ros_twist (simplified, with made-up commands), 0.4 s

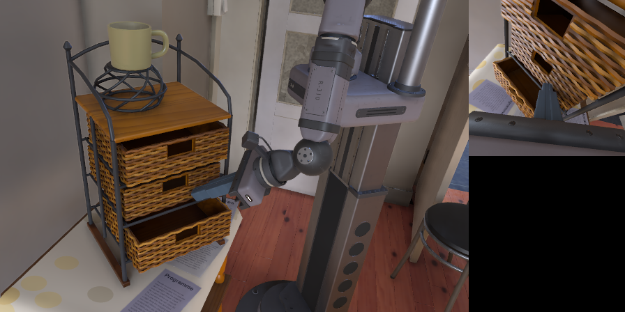R 469 199 185, 60 -55 -58, -54 -81 21, 0. Camera 654 859 664, -32 -81 -49, -94 32 8

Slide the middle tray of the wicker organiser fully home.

twist: {linear: {x: -0.004, y: 0.015, z: 0.007}, angular: {x: -0.02, y: -0.02, z: -0.02}}
gripper: {position: 0.000}
